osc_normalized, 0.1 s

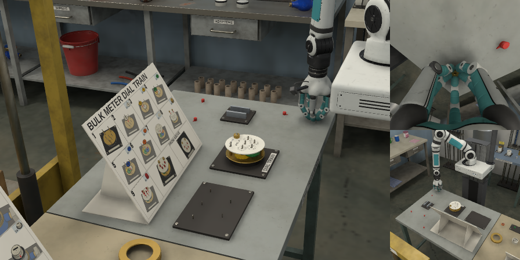R 287 -259 16, 0 0 -100, 0 -100 0, 14, tips 0 -14 146, 14 -5 147, 9 12 147, -9 12 147, -14 -5 146. Base. Camera -23 1389 852, 37 -80 -47, -92 -40 -4

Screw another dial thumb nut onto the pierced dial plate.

[-0.002, 0.001, 0.038, 0.000, 0.000, 0.000, 1.00, 0.000, 0.000, 0.000, 0.000, 0.000, 0.000, 0.000, 0.000, 0.000, 0.000, 0.000, 0.000, 0.000, 0.000, 0.000, 0.000, 0.000, 0.000]
